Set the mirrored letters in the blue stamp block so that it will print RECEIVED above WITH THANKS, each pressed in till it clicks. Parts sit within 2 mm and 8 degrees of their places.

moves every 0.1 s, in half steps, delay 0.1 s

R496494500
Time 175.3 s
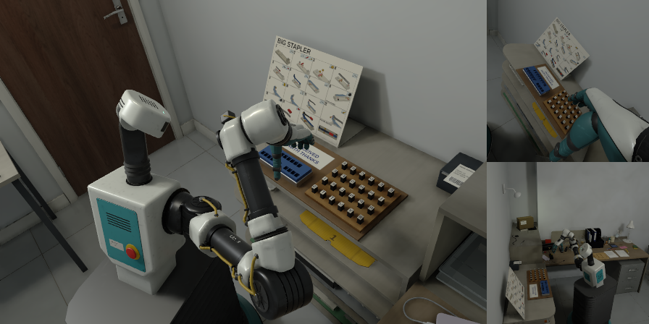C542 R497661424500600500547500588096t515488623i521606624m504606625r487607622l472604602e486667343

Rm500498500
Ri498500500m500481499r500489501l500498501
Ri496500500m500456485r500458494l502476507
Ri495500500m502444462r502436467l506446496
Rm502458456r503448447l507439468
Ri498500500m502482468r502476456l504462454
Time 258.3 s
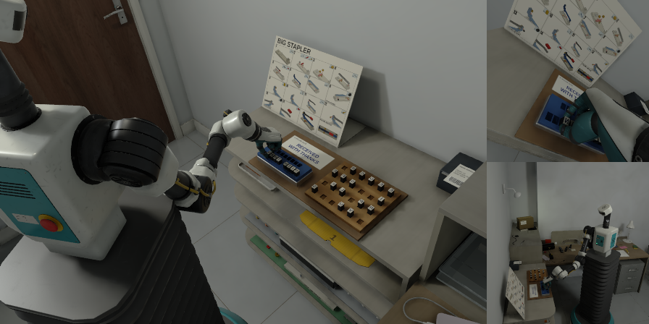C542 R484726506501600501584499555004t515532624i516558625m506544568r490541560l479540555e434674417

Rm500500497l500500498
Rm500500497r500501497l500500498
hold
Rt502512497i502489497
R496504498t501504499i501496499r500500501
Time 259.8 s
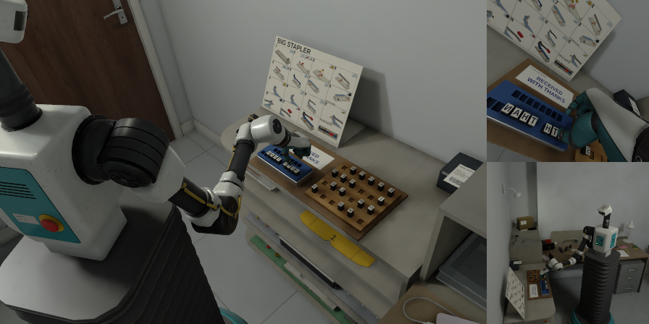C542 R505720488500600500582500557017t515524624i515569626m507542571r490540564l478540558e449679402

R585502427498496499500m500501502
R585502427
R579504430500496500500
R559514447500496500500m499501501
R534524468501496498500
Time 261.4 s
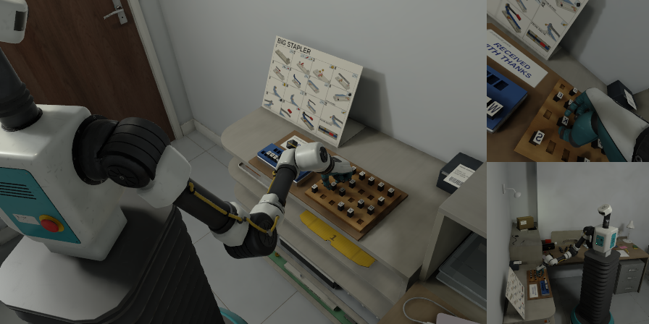C542 R533729464500600500578500563012t515528624i515566626m506543574r491540566l479539559e471675380

Rt500503500i500494500
R498498499t500504500i501494500
Rt500499500i500498499
Rt500504499i501494498
Rt500508497i501490496m501500497r500500497l500500498
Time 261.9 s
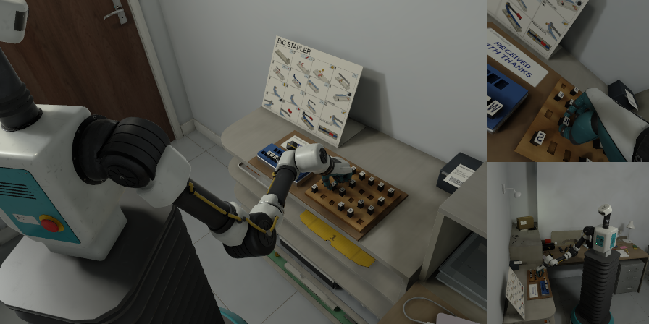C542 R533731464500600500578500563006t515531625i516559626m506543574r491540566l479539559e471675381

Ri502492497l501500497
Rt501509498i502491498m500500497
Rm500500497r500500497l501501497
Ri501491497m500500497
Rt501507498m500500497r500500497l500500498
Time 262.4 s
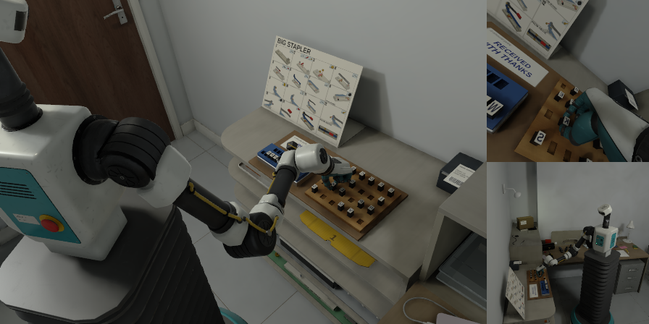C542 R533731464500600500578500563004t515532624i517559626m506544570r491540562l480539556e471675381

Rm500500497r500500497l500500498
hold
R498494499t501507498i501492497m500500497r499501498l500501498
R498482499t501505499i501494498m500500497
R495470502m500501498r499502500l500501499
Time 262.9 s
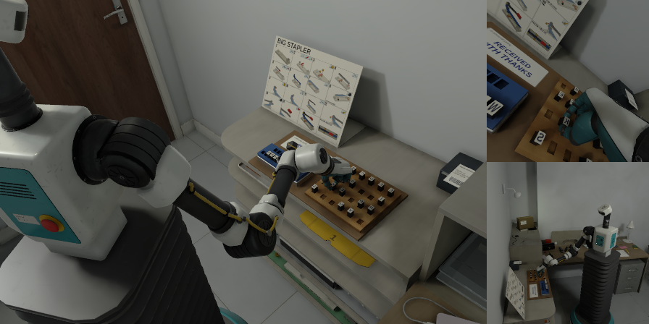C542 R533731464500600500578500563005t515532624i516558625m506544566r491540559l479540553e471675381

R483468516t500504499i500495499m500500501l500501501
R469476534t500504499i500496499m500500502r500501501l500500501
R454478555m500500503r500500502l500500502
R443476567t500503499
R435474577i500496499m500500502r500500502l501499502
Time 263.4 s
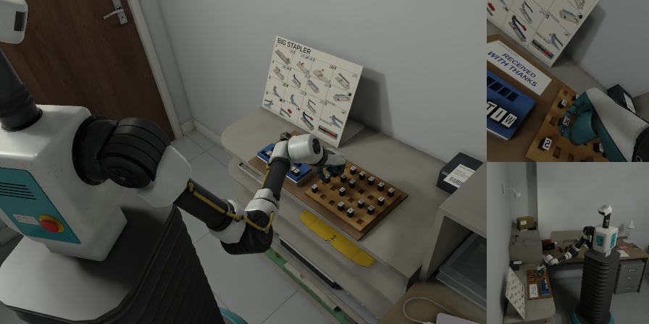C542 R527725471500600500578500563005t515531624i516559626m507544566r490541559l478541553e468676385

R431476581m500499502
R425484583i500497499
R423494584498500499500
R423500584492502498500m500500501r500500501l500500501
R420500585487502495500
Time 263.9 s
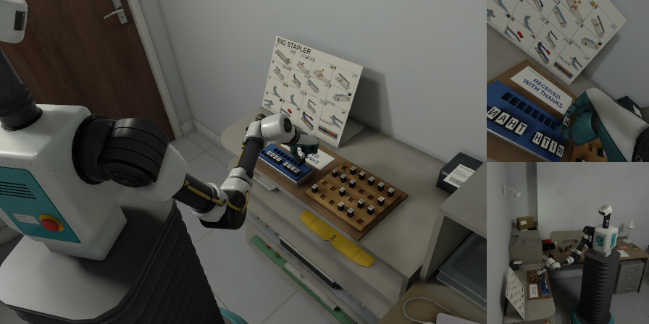C542 R512721490500600500578500563005t515531624i516559626m507543569r490541561l479540555e453677406

R417498583483502494500
R416496576482502495500
R420494558482502495500
R430496536483502494500
R444500505483502494500
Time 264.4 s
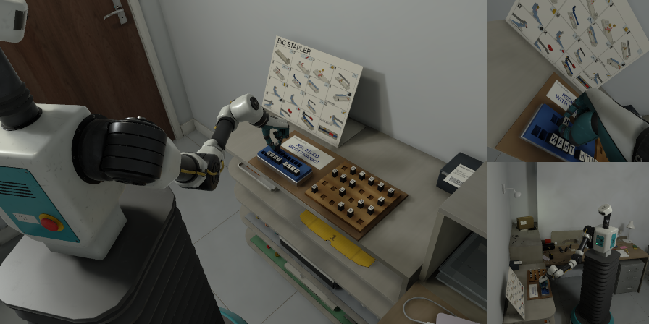C542 R489721512504599485579506561005t515531624i516559626m507543570r490541562l478540556e439665429

R459502483484502496500
R478502477
R492500485
R497500492
hold
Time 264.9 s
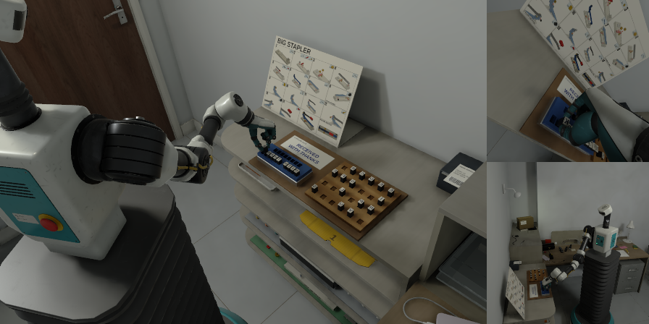C542 R481722510506596474580510559005t515531624i516559626m507543570r490541562l478540556e434663432

hold
hold
R498500499497504501500
R501504498497506501500
R501504498497504501500
R500504500
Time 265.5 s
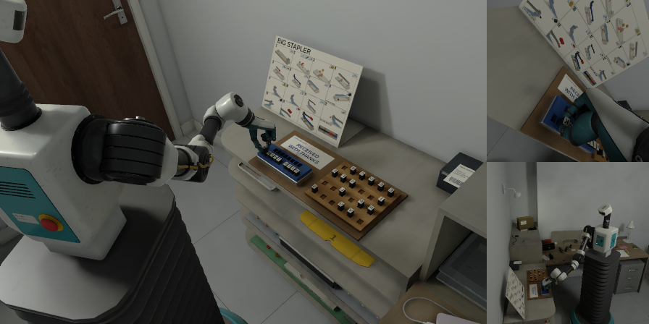C542 R481723510505596473582512557005t515531624i516559626m507543570r490541562l478540556e434662433

R499500506
R500498509
R499498506503500499500
R499498502506500501500
R499500493517500502500
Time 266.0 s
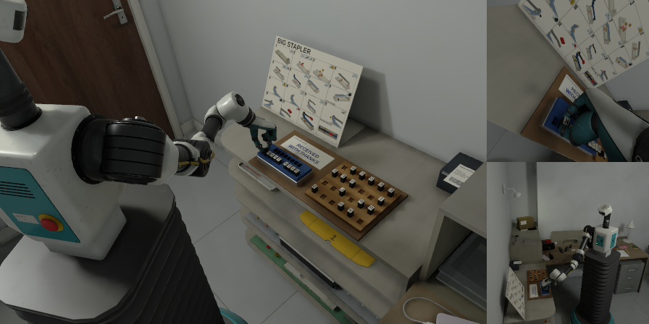C542 R481724512505596473582512556005t515531624i516559626m507543570r490541562l478540556e435660435

R501500485529500506500
R499502479535500507500
R500500482535500507500
R497500487523500503500
hold
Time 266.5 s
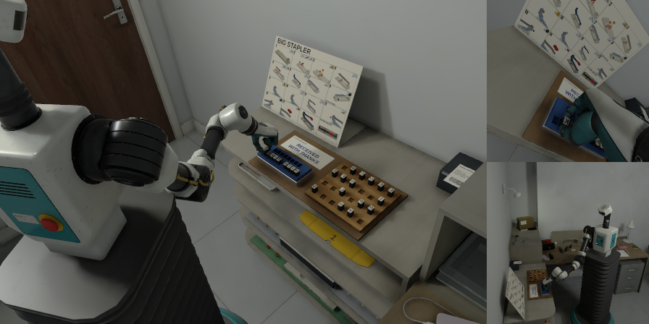C542 R481725509500600496581502558005t515531624i516559626m507543570r490541562l478540556e433672422

hold
hold
R498498499t502505499i501495499
R498502499t502509498i501491497r500500499
R497512496t502514496i502486495m500500497r500500497l500501498
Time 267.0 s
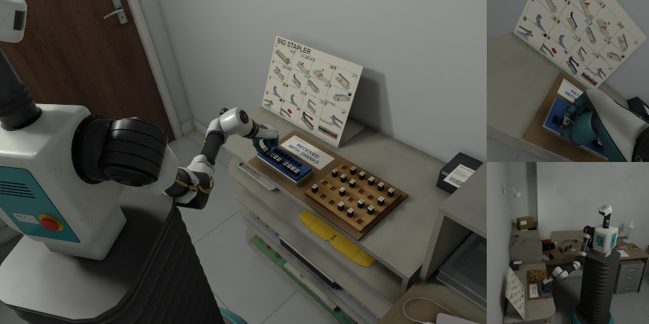C542 R481725509500600500581500558005t515531624i516559626m507543570r490541562l478540556e433673419

R497520496t502514496l501501498
R496520495t502514496m500500497r500500497l501501498
R496518495497500501500m500500497r500501497l500501498
Rm500500497
hold
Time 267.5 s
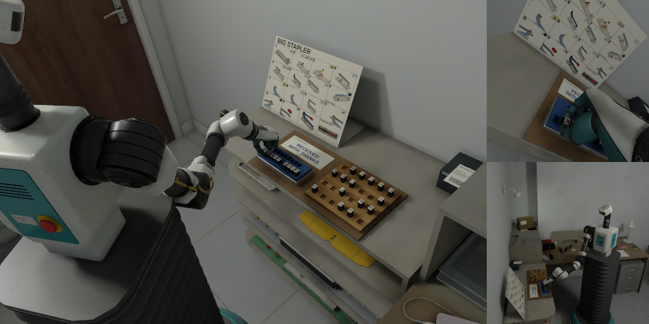C542 R481727509501600501581499558004t515532624i516557625m507544566r490541559l479541554e433673420

R496514495t502510497i502490497l500500499
R496502498t501504499i501497499m500500501
R498488499t500499500i500501500r500500501l500500501
R498468499t500497500i499503500
R504452493t500495500i499504500
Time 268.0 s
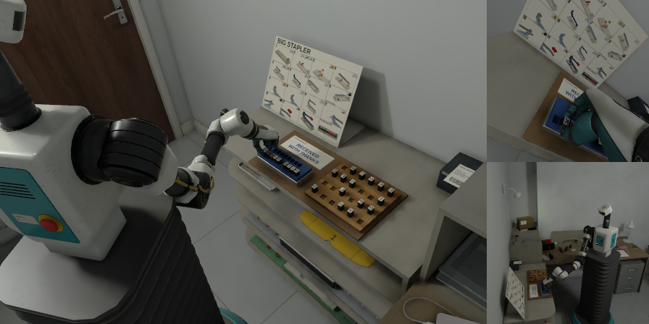C542 R481726509500600500581500558006t515530624i516559625m507544565r490542558l478541553e433673420

R524456467t500492500i499510500m500501503r500498503l501498503
R547476436500498500500t500496500m500500504r500499505l500499502
R563494418r500500504l500500503
R566502415500498500500r500500503l500500503
R566504417500498500500m499500502r500499503l500500502
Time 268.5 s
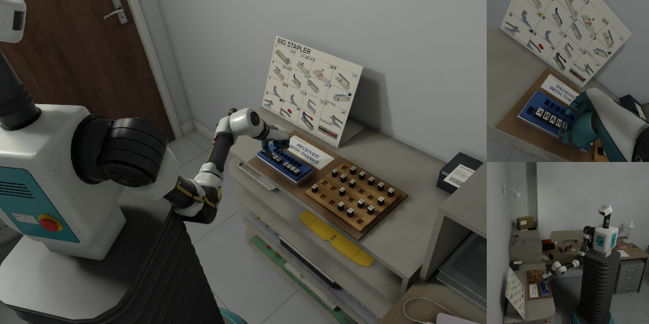C542 R492719496500600500581500559017t515524624i515569625m507544569r490541563l478541556e437678411

R566502417r500499503
R566502417500498500500m500500502l501500501
R566502417498496499500m500500502l501499502
R565504419m500500502l500499501
R559506425500498500500m500500502l500499501
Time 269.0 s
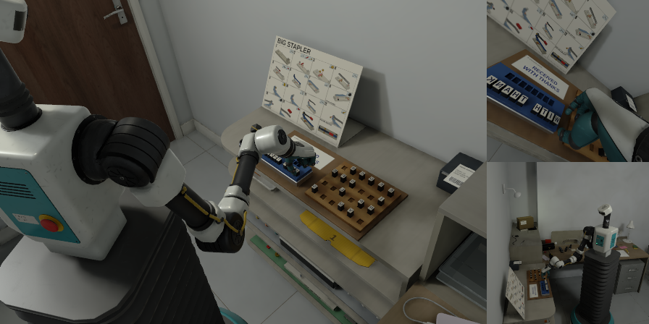C542 R507721476500600500580500561017t515525624i515570625m506543571r490540566l479540559e453681390

R543516443500498500500m500500502
R526522466500498500500m500500502
R509520487500498500500
hold
R497500501
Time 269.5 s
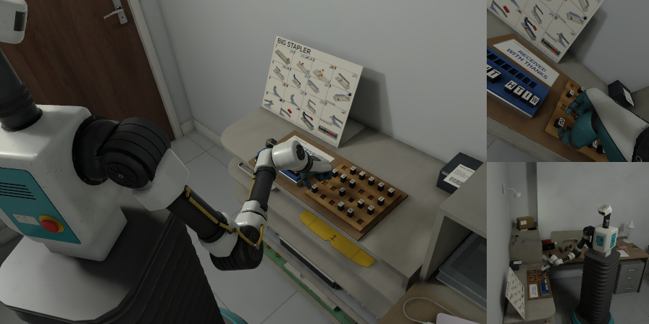C542 R518726464500600500578500562017t515525624i515570625m506543574r490540566l478539559e463679376

hold
hold
R499512502t500504501i500495500
R499526502
R497524501t500504500i500495500
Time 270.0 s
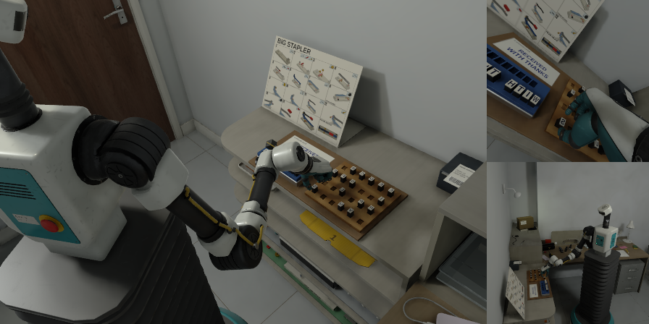C542 R518728464500600500578500562014t515526624i515568626m506543574r490540566l478539559e462679376

R498512499t500505500i501494500
Rt500505500
R498500499i501494500
Rt499505500i500494500
Rt500502499i500498499
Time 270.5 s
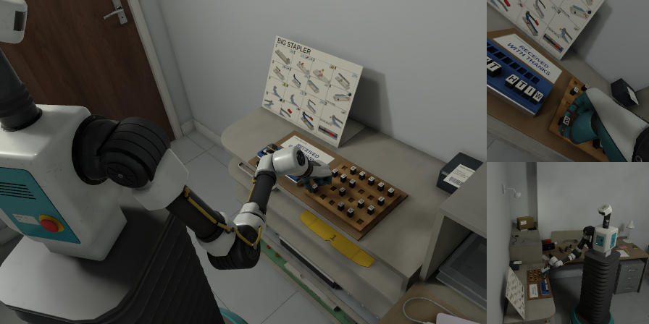C542 R518731464500600500578500562005t515532625i516561626m506543574r490540566l478539559e461680377

Rt500506498i500494498m500500499r500500499l501500499
Rt501509497i501491497m500500497r500500497l501500497
R497494501t501508498i501492498
R497482501t501507498i501493498m500500497r500500497
R498470504t501506498i501495498m500500497r500500497l500500498
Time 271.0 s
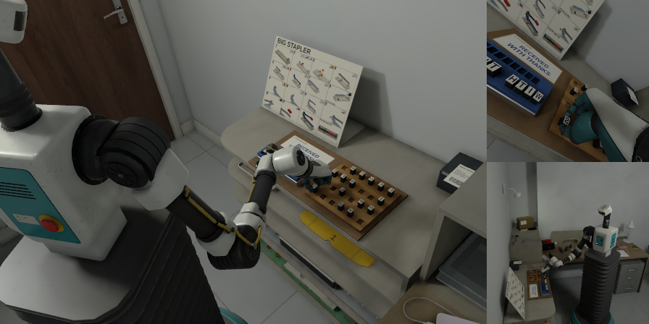C542 R518730464500600500578500562004t515533624i516560626m506544572r490540563l479539557e461680377

R496464521t501505499m500500497l500500498
R491464543t500505499m500500497r500501498l500501498
R482468565t500504499i500496499
R473472578l500501500
R460480590i500497499m500500501r499501501l500500501
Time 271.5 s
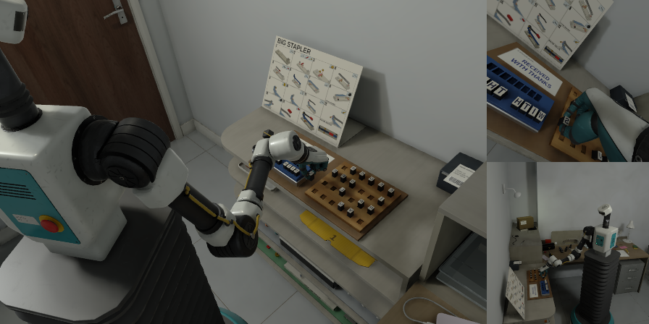C542 R516722474500600500578500562005t515532624i516560625m507544568r491541560l479540554e460680385

R451488594
R443496597
R437498596m500500501
R432500593493500496500t500503499
R428498591487502495500r500500501l501500501
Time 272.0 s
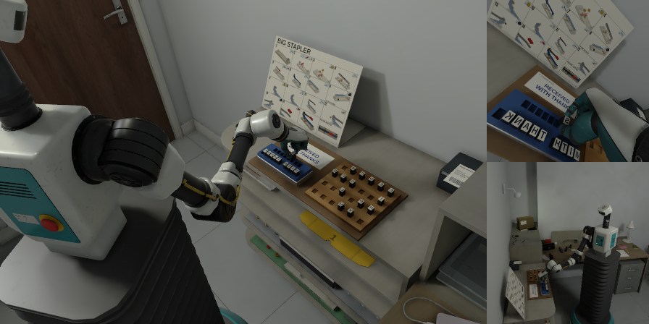C542 R502721499500600499578501562004t515533624i515560625m507544569r490541561l478540555e449676409

R424496582482502495500
R424496569482502495500
R430496549483502494500
R439496527483502494500
R448498500482502495500
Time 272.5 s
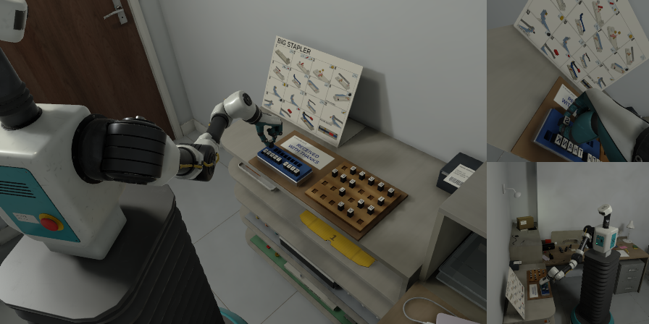C542 R484721516504598483579507560005t515532624i516560625m507544569r490541562l479540556e438662433

R462500482484502496500
R478504477490502497500
R489502486
hold
hold
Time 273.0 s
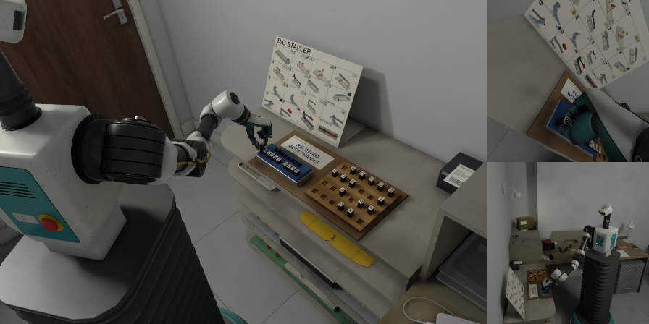C542 R478722514506596474581510558005t515532624i516560625m507544569r490541562l479540556e433660435

hold
R499502497501500498500
R498506495502500496500
R498508495
R498504499
R500498504
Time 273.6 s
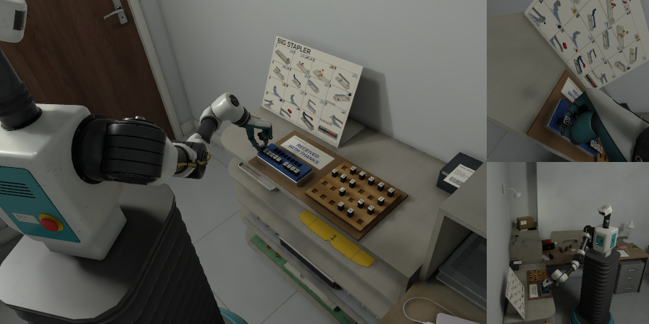C542 R478724513508596475581509559005t515532624i516560625m507544569r490541562l479540556e433661434

R500498509
R499498506503500499500
R499498502506500501500
R498500495516502504500
R502500488525502508500
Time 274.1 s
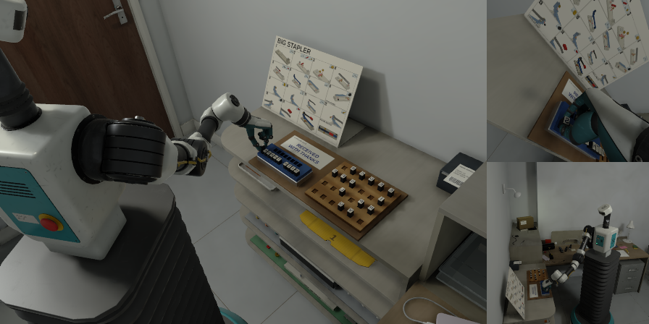C542 R478724515508597476581508559005t514532624i516560625m507544569r490541562l479540556e433660435

R503502481533500510500
R503502481533500510500
R499502488520500506500
hold
hold
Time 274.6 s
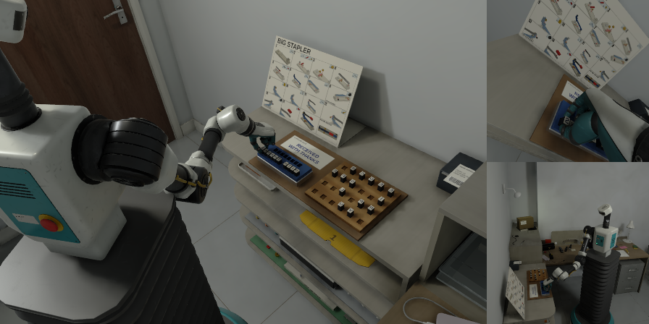C542 R479725512500600499581500559005t515532624i516560625m507544569r490541562l479540556e432671422

R498496499500500500500
hold
hold
hold
hold
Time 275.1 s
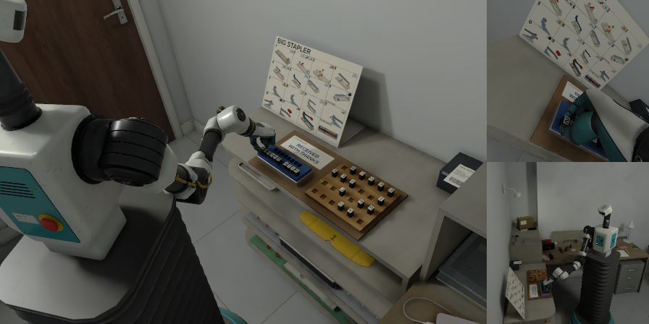C542 R479725512500600500581500559005t515532624i516560625m507544569r490541562l479540556e432671422

R498498499t502508498i501493498
R496502498t503513497i502489497m500500499r500500498l500500499
R496512498t502516495i502486495m500500497r500500497l500500498
R496522498
R497522496m500500497r500501497l500501498
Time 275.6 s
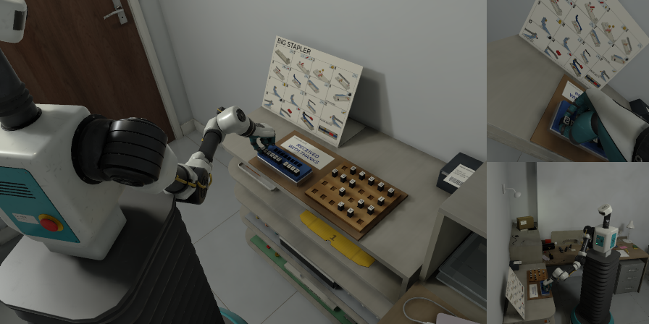C542 R479726512500600500581500559003t515533624i516559625m507544568r490541561l479540555e432671422

Rt502515496m500500497l500501498
Rt501515496m500500497r500501497l500501498
hold
R497516496t501511497i502490497m500501499l500500499
R497504496t500504499i500497499m500500501r500500501
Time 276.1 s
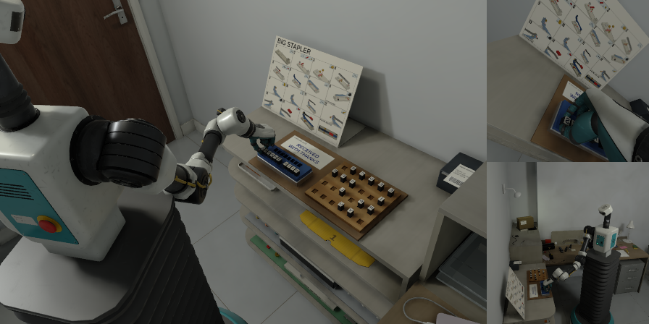C542 R479727513501600501581499559003t515533624i516558625m507544564r490542557l478541552e432671422

R498490499t500499500i500501500l500500501
R501468498t500497500i500503500
R506450492t500495500i500505500
R528454467t500493499i499508500m500499504r500498503l501498503
R556476439t500494500i499507500m500499505r500498504l500499503
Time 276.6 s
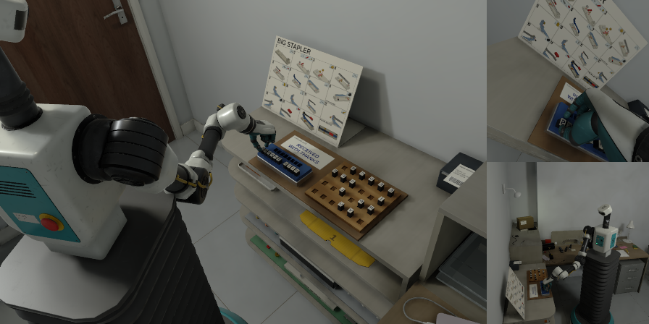C542 R480721512500600500581500559008t515529624i516561625m507544565r490542558l478541553e432672422

R574492423t500497500r500497504l500500503
R580498420500498500500r500499503l500500503
R579500421i500501500m499500502r500500502
R579500421m499500502r500500502
R576500422m500500502r500500502l501500501
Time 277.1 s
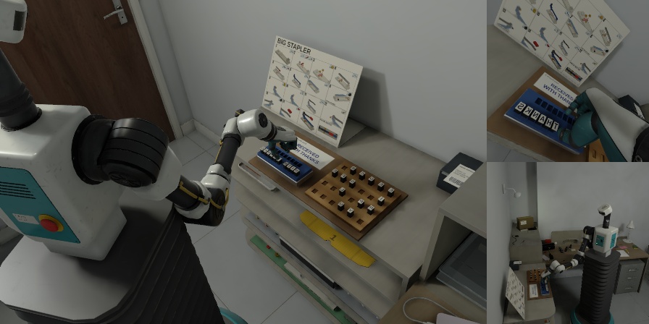C542 R498719494500600500580500560017t515524624i515569625m507543570r490539563l478540557e443678407

R576500422500498500500m500500502l501500501
R576500422m500500502r500501501
R579500421r500501501l500499501
R580500420m500501502
R578500423500498500500
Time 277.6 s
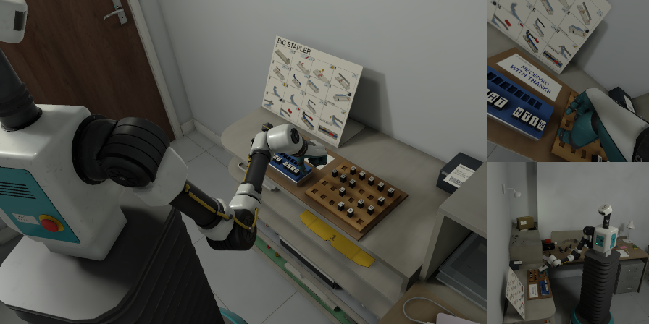C542 R518720473500600500580500560017t515524624i515569625m506543573r490540565l479540559e462679387

R576500422
R576500422
R578500423
R578500423
R578500423498498499500
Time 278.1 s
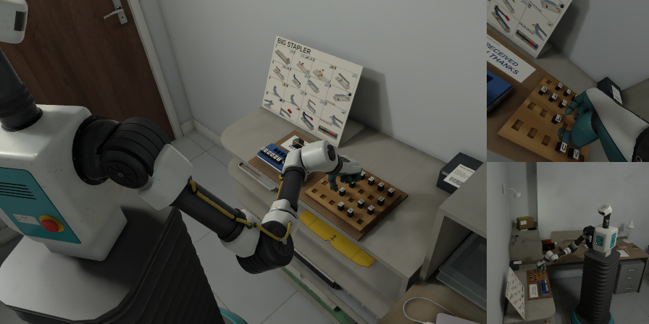C542 R539721453500600500579500561017t515524624i515569625m506543574r490540566l478539559e481668366

R571502429
R553512446
R531522466
R514518487
R504508497500498500500
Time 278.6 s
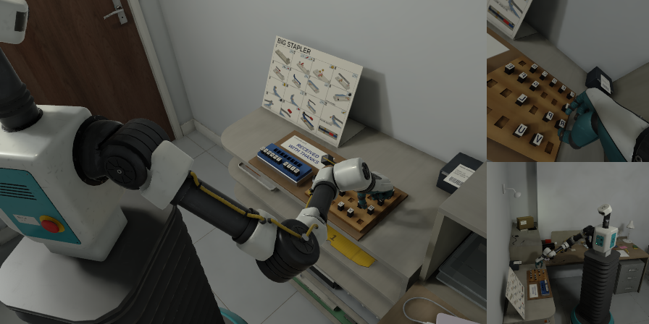C542 R555724437500600500578500562017t515524624i515569625m506543574r490540566l478539559e490657356

hold
hold
R497498501
hold
hold
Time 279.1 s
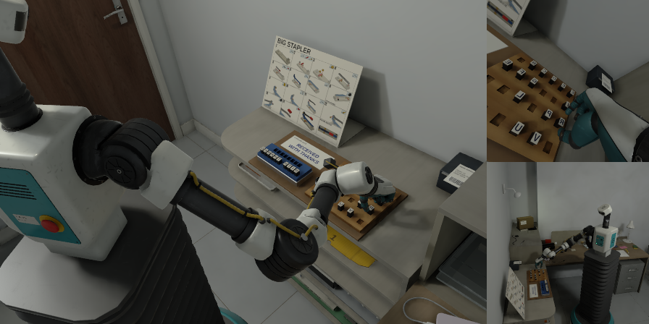C542 R555726436500600500578500563017t515524624i515569625m506543574r490540566l478539559e490658357

hold
R496496503
hold
hold
R497496501
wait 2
R498510499t500504500i500497500
R498524499
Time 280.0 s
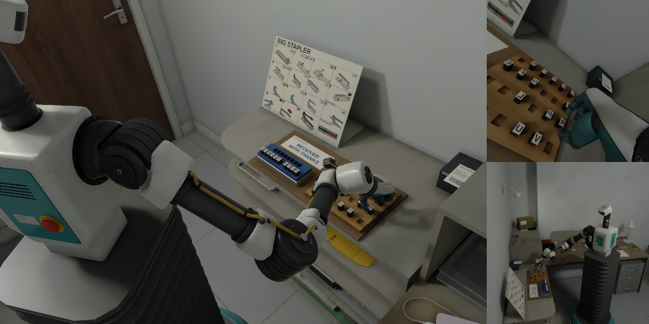C542 R555726436500600500578500563017t515524624i515569625m506543574r490540566l478539559e490658357

R497524501t500504500i500497500
R497510501501500498500t500504500i500497500
R497502501t500504500i500497500
Ri500497500
Rt500503500i500496500
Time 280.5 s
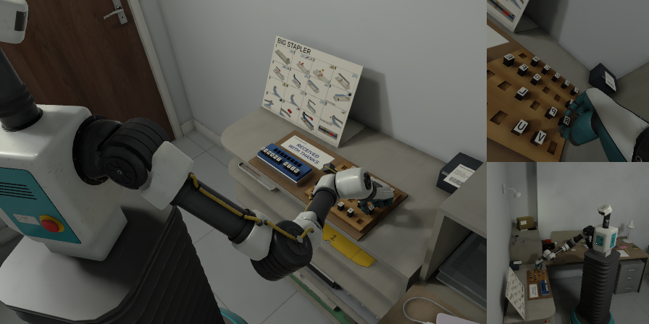C542 R555730436500600500578500563008t515531624i515565625m506544574r490540566l478539559e488661359

Rt500503500
Rt500504500i500496500
Rt500502500i500498500
Rt500503499i500497499m500500499
Rt500507498i501493498m500500497r500500497l501501498
hold
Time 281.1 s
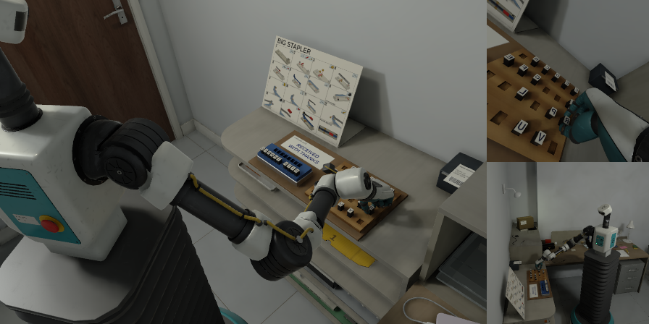C542 R555730436500600500578500563004t515533624i515562625m506544574r490540566l478539559e487661359

Rt500508498i501492498m500500497r500500497l501501497
Rt501508498m500500497r500500497
Rm500500497r500500497l500500498
Rm500500497r500500497l500500498
R498494499i501493498m500500497r500500497l500500498
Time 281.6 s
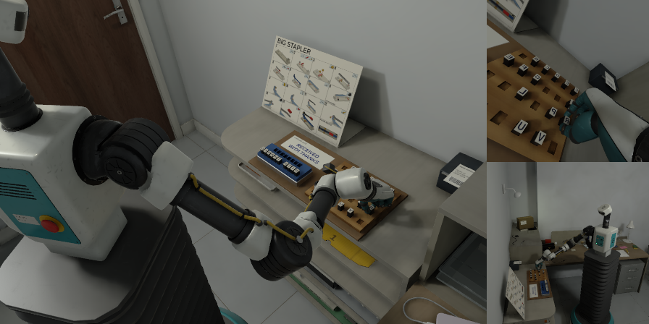C542 R555730436500600500578500563003t515534624i515561625m507544569r490540561l479540555e487661359

R498482499t501506498i501494498m500500497l500501498
R500470504t501505499i501495499m500500497r500501498l500501498
R505472525t501504499i501496499m500500499r500502500
R506482548i500497499m500500501l500500501
R493490566t500504499r499501502
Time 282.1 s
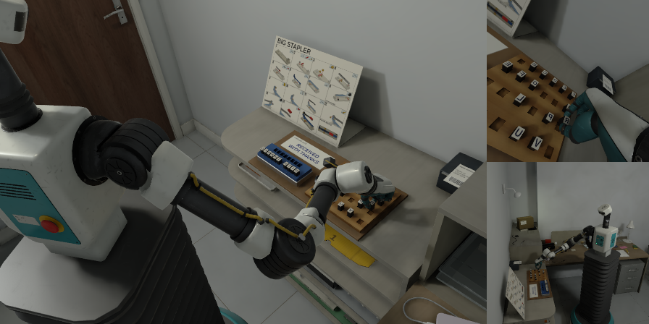C542 R556726439500600500578500563004t515534624i516561625m507544566r490541559l478541553e489659359

R472494576t500503499m500500502l500499502
R449496577m500500502
R432496580r500499501l501499501
R419496578i500497499m500500502r500499501
R416496576498500499500l501500501
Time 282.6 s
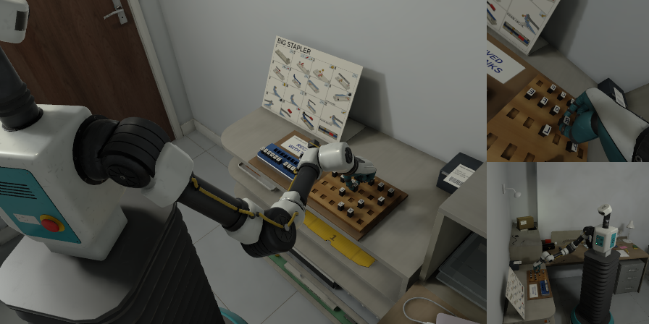C542 R546726459500600500578500563004t515533624i515561625m507544568r490541561l478540555e481669376

R414492575492502498500r500500501
R410486577487502495500
R410478575482502495500
R414474570482502495500
R421478565482502495500
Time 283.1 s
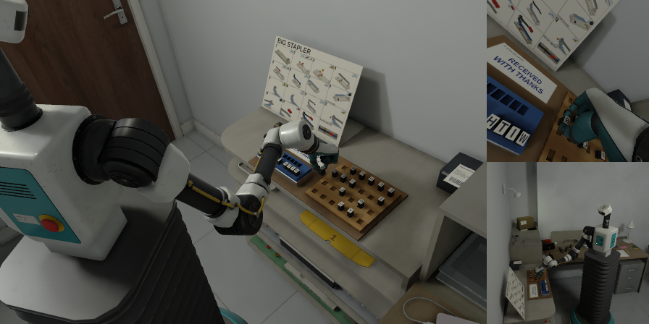C542 R523723479503599490579504561004t515534624i515562625m507544569r490541562l479540556e464676397

R429488555482502495500
R440496546482502495500
R455502535484502496500
R475504518490502497500
R488502505
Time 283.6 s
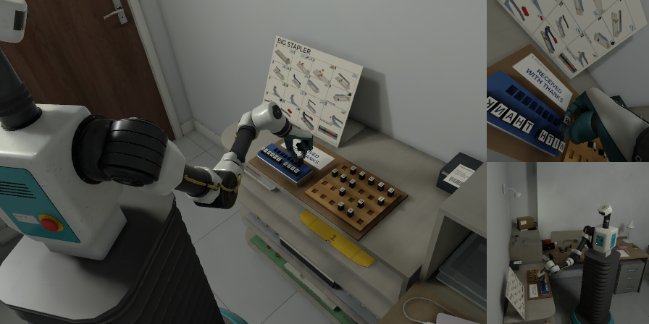C542 R508721491506597475580510559004t515534624i515562625m507544569r490541562l479540556e450672416

R496498498
hold
hold
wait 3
R499496497
hold
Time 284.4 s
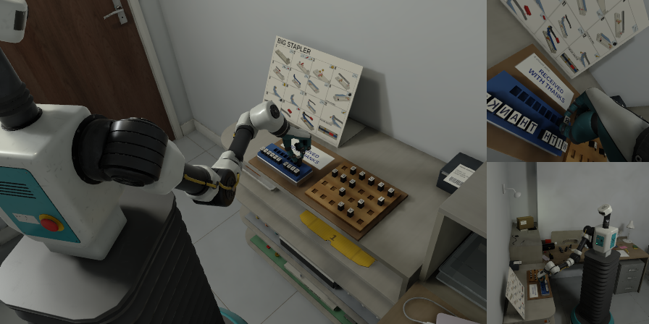C542 R508722492506596474581511558004t515534624i515562625m507544569r490541562l479540556e449672418

hold
hold
R496502495502496496500
R497506494503490495500
R496506495
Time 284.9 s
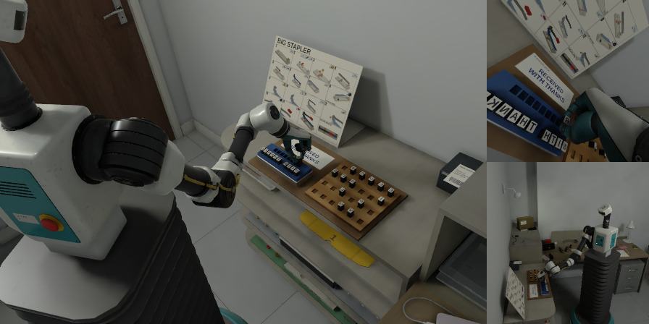C542 R508723491508596475580509560004t515534624i515562625m507544569r490541562l479540556e449672417

R498502499
R499500506
R500498509
R498498508502500501500
R499498502505500503500
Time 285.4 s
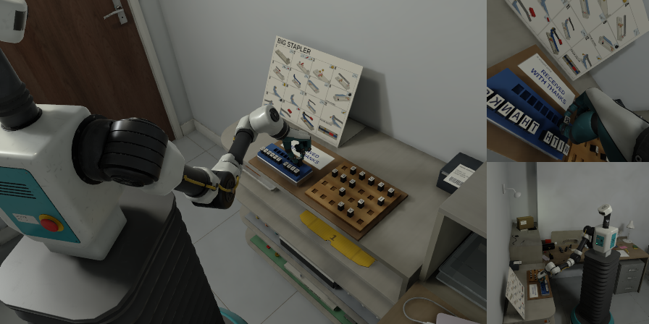C542 R508724492509597476578508562004t515534624i515562625m507544569r490541562l479540556e449672417

R501498494515500506500
R503500486525500508500
R503502481530500511500
R502502483530502511500
R501500489520502508500
